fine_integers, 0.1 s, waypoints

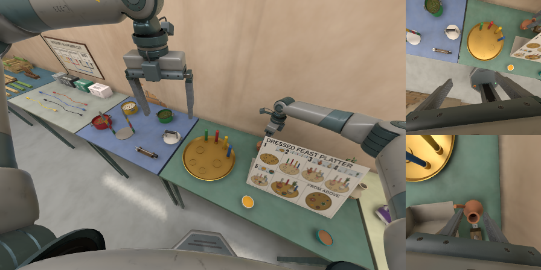R 693 -321 97, 0 0 -100, 82 -57 0, 60. L 455 147 471, 0 0 -100, 0 -100 0, 128. Base. Camera 135 7 740, 66 7 -75, 10 -99 0
69279,-32064,9704,27807,14590,-17,6048,45477,14703,47117,-31407,0,36,12800,0,0,0

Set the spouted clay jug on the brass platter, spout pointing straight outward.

69287,-32073,9750,27844,14542,1,2048,45487,14703,47122,-31413,-4,18,12800,-18,1,2
